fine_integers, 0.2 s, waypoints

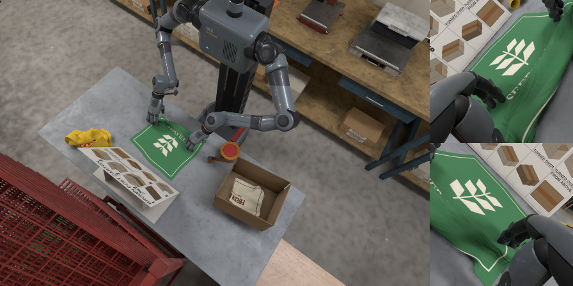R 442 -175 20, 0 2 -100, 97 23 0, 70, tips 16 3 124, 27 89 125, 6 90 125, -16 90 121. L 441 86 17, -1 0 -100, -92 39 1, 68, tips 17 -4 123, 27 -88 125, 6 -91 124, -16 -87 121. Base. Camera 907 447 1299, -37 -19 -91, -58 81 7
44165,-17451,1963,-19459,-24493,-195,6997,1638,306,12350,2744,8942,12509,560,8964,12490,-1646,9001,12074,44145,8592,1657,17329,-26145,-81,6842,1678,-446,12339,2733,-8808,12458,560,-9069,12421,-1615,-8664,12090,0,0,0

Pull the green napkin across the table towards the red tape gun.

43843,-17471,1816,-19454,-24487,-198,6973,1667,327,12346,2761,8982,12481,560,8982,12488,-1679,9006,12069,43788,8725,1392,17327,-26134,-97,7005,1688,-359,12386,2764,-9015,12512,560,-9010,12426,-1641,-9046,12081,-16,0,2
